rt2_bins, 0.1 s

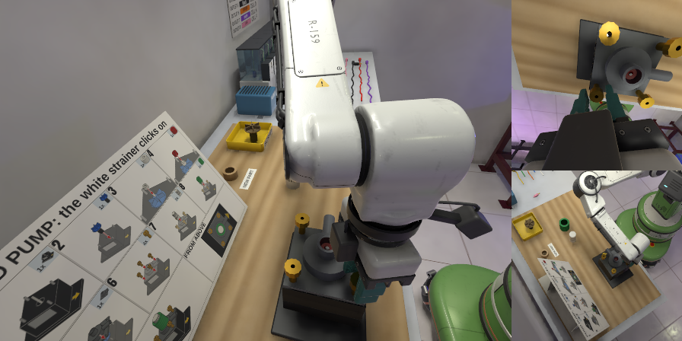R 620 247 139, 0 0 -100, 28 -96 0, 33. Base. Camera 691 446 494, 23 -74 -63, -97 -21 -10

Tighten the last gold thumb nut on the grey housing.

0 128 128 128 128 128 172 165 128 128 128
